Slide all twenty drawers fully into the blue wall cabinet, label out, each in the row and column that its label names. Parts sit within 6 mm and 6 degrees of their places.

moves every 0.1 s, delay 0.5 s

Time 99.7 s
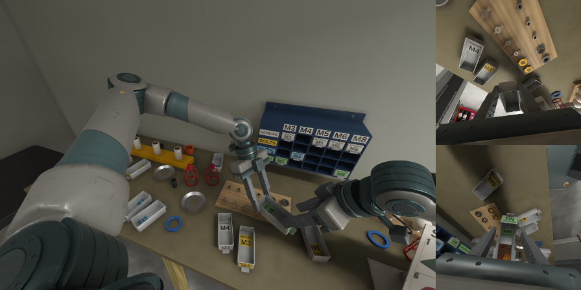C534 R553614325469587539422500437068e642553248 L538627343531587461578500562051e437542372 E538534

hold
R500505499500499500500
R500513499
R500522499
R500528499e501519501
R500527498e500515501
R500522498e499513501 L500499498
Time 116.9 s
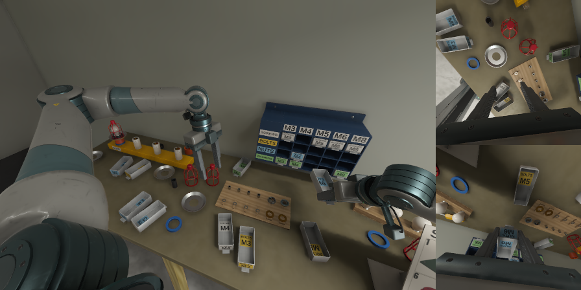C534 R595621348508582557401500514051e644570244 L491613369515598488563500578068e398547358 E538534

L430514529500461493500e465532448
L429516528501460493500e470531448
L429516528502460493500e474527449
L428517528503459493500e479525452
L428518528504459493500e483523455
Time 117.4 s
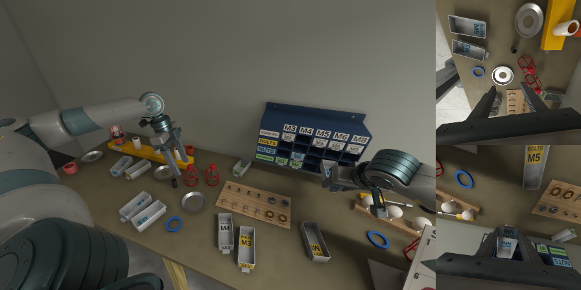C534 R603620358516581557404500527051e641570250 L462619381528596494519500598068e374562336 E538534

R501499499 L427519529505460494500e487521460
L428521529505462494500e490520464
L430522528505467495500e494517473
L435524525505474497500e497513482
L444525522503483499500e499509490
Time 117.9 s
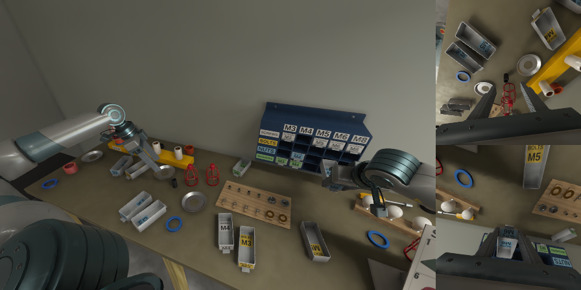C534 R603620359516581557404500527051e641570250 L433626394537592514463501593068e361574314 E538534

L456525517e501506499
L470522512
L483517506
L492511502
hold
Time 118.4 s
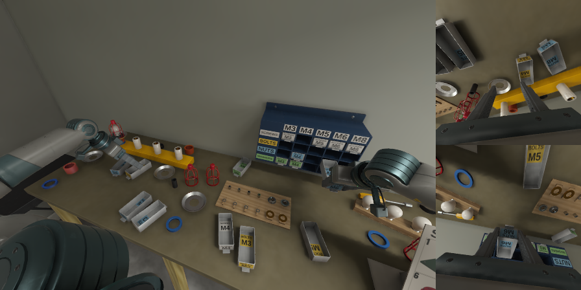C534 R604620359516581557404500527051e641570250 L403635406531587537422501562068e357582300 E538534

L499501499
hold
hold
R500500498500501500500 L500507499501500500500
R501500498 L500516499
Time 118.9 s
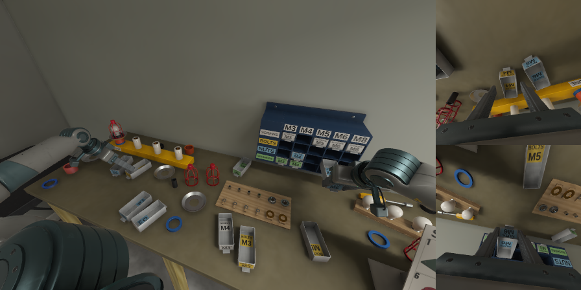C534 R604620359516581557404500527051e642570250 L391644411528587540417501556068e357584299 E538534

R501500499 L500525498501499500500
R502500500 L500528499e503509501
R503501502 L500525498
R504502502 L500519499
R505502503 L500510499
